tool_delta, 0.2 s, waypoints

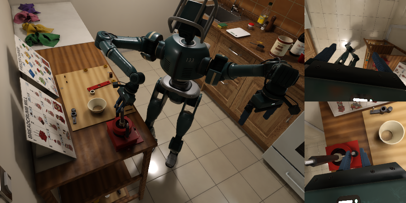R -104 814 743, -46 86 -23, -47 -2 88, 28. L 454 556 503, 0 100 0, -95 0 -32, 110. Base. Camera 989, 7 71 71, 99 -10 0

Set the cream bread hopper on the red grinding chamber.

R501500494500500500500 L500500500
